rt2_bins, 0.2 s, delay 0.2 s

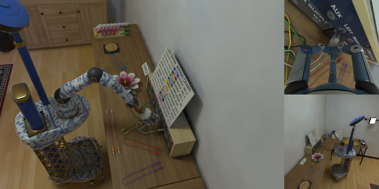R 581 -373 128, 53 -36 -77, -17 -93 32, 1, tips 0 -9 133, 6 2 130, -3 9 134. Base. Camera -31 -1082 1430, 38 56 -74, 86 -52 5

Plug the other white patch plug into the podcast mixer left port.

0 130 127 128 128 128 128 255 128 128 128 128 128 128 128 128 128 128 128 128
